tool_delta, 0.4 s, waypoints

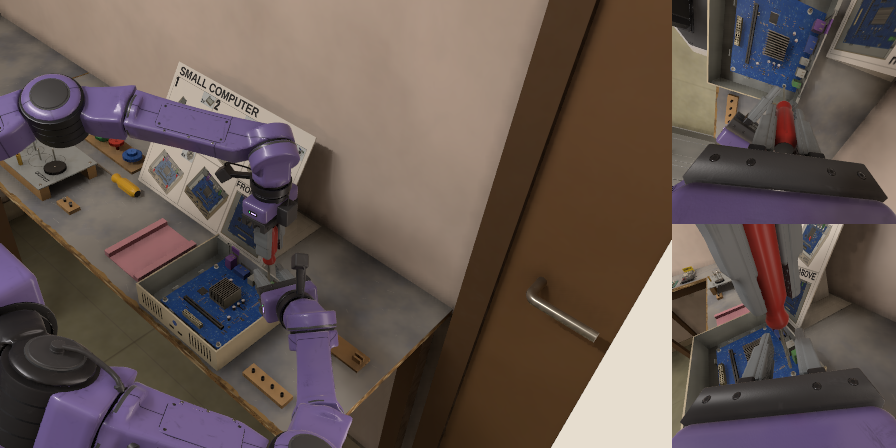R -53 867 838, -39 31 86, 91 0 41, 32. L -54 794 841, 0 100 0, 54 1 84, 24. Base. Camera 974, 5 66 75, 100 -8 0

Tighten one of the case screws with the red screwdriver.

R484501507500500500500 L499499500500500481489 B500500500
